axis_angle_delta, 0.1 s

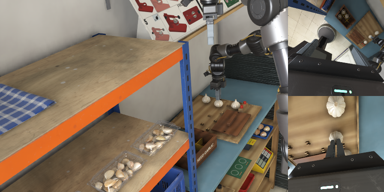R 573 -563 920, 0 0 -100, -12 -99 0, 7. L 426 -43 1463, 0 0 -100, 34 -94 0, 110. Base. Camera 53 1015 1811, 49 -75 -45, -86 -49 -12

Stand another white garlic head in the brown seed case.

right position: 0.0 0.2 3.6; rotation: -0.36 -0.93 0.03 0.1; gripper: 0.0
left position: 0.0 0.0 0.0
